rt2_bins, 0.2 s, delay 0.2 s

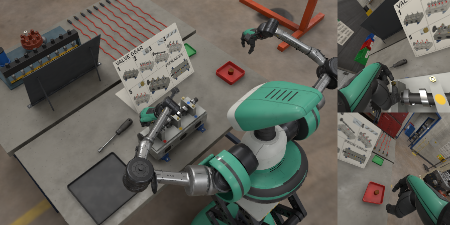R 472 -399 251, 0 0 -100, 97 -25 0, 23, tips 15 21 125, 15 73 125, 6 44 74, -10 40 66, -21 39 59. L 482 199 153, -1 -1 -100, -89 -45 2, 8, tips 17 -31 106, 18 -63 108, 7 -44 74, -10 -40 66, -21 -39 60. Base. Camera -263 698 1404, 47 -38 -80, -65 -76 -2

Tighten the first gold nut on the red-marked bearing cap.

0 128 128 128 128 128 128 195 128 128 128 128 128 128 128 128 128 128 128 128 128 128 128 127 127 127 128 128 213 250 128 124 129 129 132 128 128 128 128 128 128 128 128 128 128 128 128 128
